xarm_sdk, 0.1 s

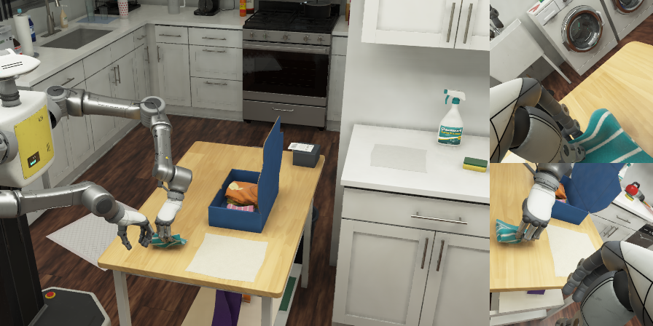R 615 -294 192, 0 0 -100, 65 76 0, 29, tips 15 28 134, 25 74 135, 6 73 135, -11 74 131. L 622 -46 50, 0 0 -100, 18 98 0, 1, tips 17 -39 135, 25 -57 136, 7 -56 136, -11 -52 132. Base. Camera 1273 -1701 1245, -18 87 -45, 98 21 0
right.set_servo_cartesian([614.9, -293.8, 192.3, -180.0, -0.1, 139.7])
right.set_gripper_position(240)
right.move_thumb(14.9, 28.1, 134.0)
right.move_index(24.6, 73.8, 135.3)
right.move_middle(6.4, 73.3, 135.1)
right.move_ring(-11.0, 73.8, 131.4)
left.set_servo_cartesian([622.3, -46.1, 49.7, -179.8, -0.1, 169.8])
left.set_gripper_position(12)
left.move_thumb(16.6, -39.1, 135.1)
left.move_index(24.9, -57.1, 136.0)
left.move_middle(7.2, -56.4, 136.3)
left.move_ring(-11.1, -51.6, 131.7)
base.move(0.0, 0.0, 0.0)

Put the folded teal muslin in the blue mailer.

right.set_servo_cartesian([616.5, -291.9, 192.0, -180.0, -0.2, 139.7])
right.set_gripper_position(237)
right.move_thumb(15.0, 27.7, 134.4)
right.move_index(24.5, 73.8, 136.0)
right.move_middle(6.3, 73.2, 135.5)
right.move_ring(-11.0, 73.7, 131.3)
left.set_servo_cartesian([622.7, -43.1, 58.6, -179.8, -0.2, 171.3])
left.set_gripper_position(0)
left.move_thumb(18.6, -53.2, 130.9)
left.move_index(23.4, -49.8, 133.3)
left.move_middle(6.2, -51.4, 133.9)
left.move_ring(-11.1, -52.1, 131.6)
base.move(0.0, -0.2, 0.0)
